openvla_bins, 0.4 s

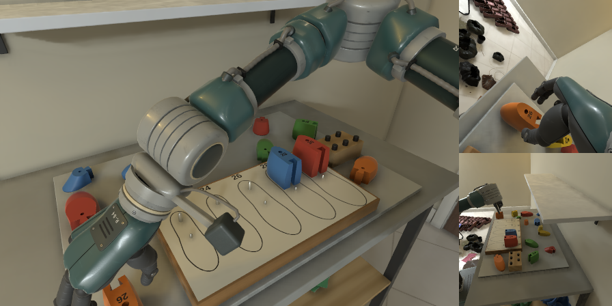R -139 178 355, -10 75 65, -78 35 -52, 54, tips 15 12 125, 23 81 125, 6 81 126, -10 40 66, -22 39 60. Base. Camera 1226, -1 -84 -54

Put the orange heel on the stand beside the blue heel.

128 143 138 128 127 127 104 128 132 128 128 123 128 128 122 128 128 128 128 128 128 128 128 128 128
